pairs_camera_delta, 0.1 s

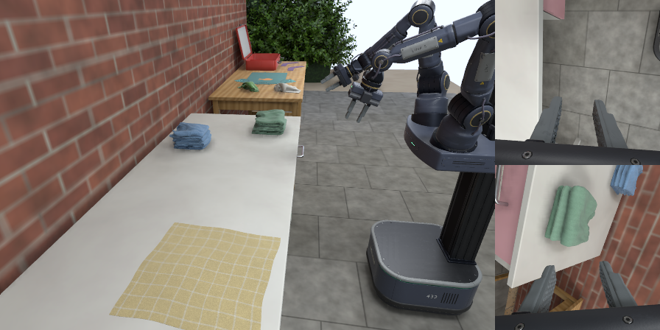R 410 -416 1682, -82 45 36, -57 -56 -60, 50. L 404 -183 1223, -26 79 55, 94 34 -3, 35. Base. Camera 1457, -3 -89 -46

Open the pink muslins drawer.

R: position x=-31 y=+48 z=+4 rotation rx=-0.3 ry=-1.6 rz=-0.5 | L: position x=+0 y=+0 z=+0
